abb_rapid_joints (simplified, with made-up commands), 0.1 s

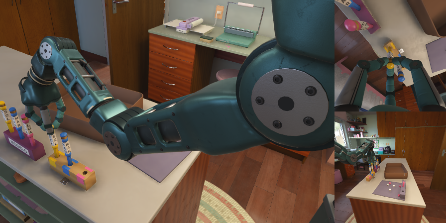R joints 25 45 76 22 -87 149, 608 -203 164, 0 0 -100, -98 -20 0, 12, tips 0 -13 152, 12 7 152, -14 8 152. Torso joints 672. Base. Camera 158 244 614, 20 -80 -56, -96 -28 6
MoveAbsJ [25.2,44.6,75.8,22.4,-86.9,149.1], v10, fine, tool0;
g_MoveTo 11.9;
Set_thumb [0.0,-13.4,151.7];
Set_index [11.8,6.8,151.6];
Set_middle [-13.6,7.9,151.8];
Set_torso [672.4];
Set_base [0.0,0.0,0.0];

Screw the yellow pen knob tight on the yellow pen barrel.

MoveAbsJ [22.7,42.5,80.3,9.0,-83.4,168.2], v600, fine, tool0;
g_MoveTo 0.0;
Set_thumb [0.0,-4.7,147.2];
Set_index [1.0,0.9,145.7];
Set_middle [-1.6,0.8,145.8];
